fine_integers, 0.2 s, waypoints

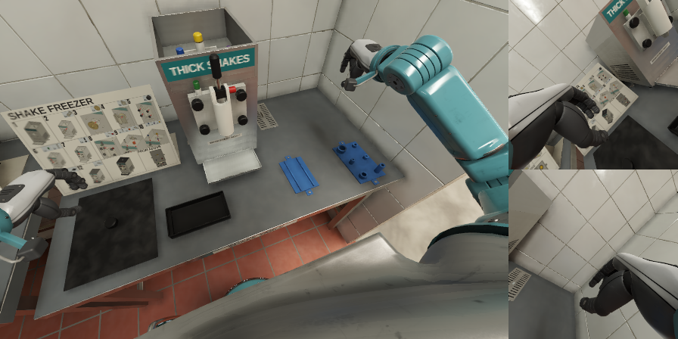R 530 -437 1063, 47 -16 -87, 83 -27 50, 14, tips 15 26 124, 15 68 126, 6 43 74. L 449 277 969, 31 -5 -95, -94 16 -31, 36, tips 16 -21 124, 24 -72 125, 6 -72 125. Base. Camera 138 -26 1344, 53 -20 -82, -35 -94 0
53028,-43713,106273,21749,15817,4150,1427,1509,2617,12417,1509,6778,12559,619,4310,7426,44910,27711,96867,-18769,22326,-3560,3557,1574,-2135,12445,2409,-7158,12504,643,-7225,12484,0,0,0

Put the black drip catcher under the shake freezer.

53056,-43658,106307,21746,15820,4149,1455,1495,2630,12416,1489,6757,12556,613,4307,7432,44916,27767,96839,-18775,22327,-3558,3563,1603,-2103,12445,2413,-7160,12502,645,-7244,12482,-2825,-4437,-12
